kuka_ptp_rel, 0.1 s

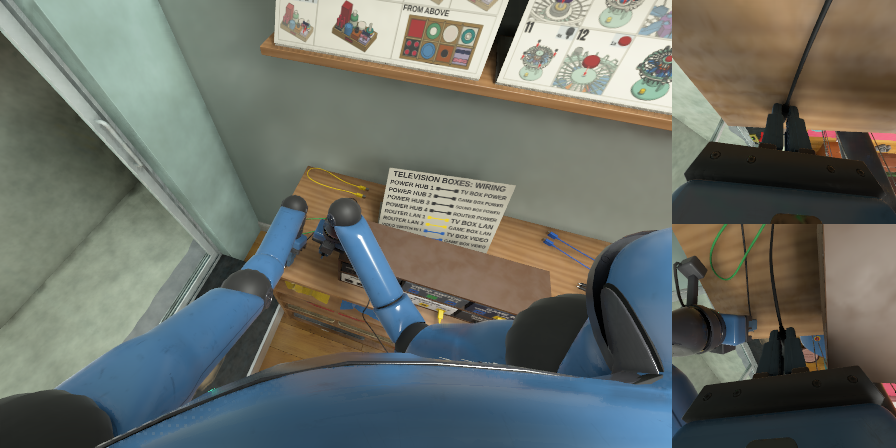R joints -20 5 108 10 -103 -127, 459 -41 143, 11 21 -97, -49 -84 -24, 9. L joints -21 33 42 -7 -97 161, 503 86 17, -30 25 -92, -64 -77 0, 10. Torso joints 742. Base. Camera 98 -12 873, 52 -9 -85, -17 -99 0

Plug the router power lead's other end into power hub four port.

R: PTP_REL {A1 -0.63, A2 -0.41, A3 0.48, A4 -0.15, A5 0.04, A6 0.58}
R: GRIP(0.0)
L: PTP_REL {A1 0.14, A2 -1.75, A3 4.00, A4 -0.20, A5 -1.67, A6 -0.33}
L: GRIP(0.0)
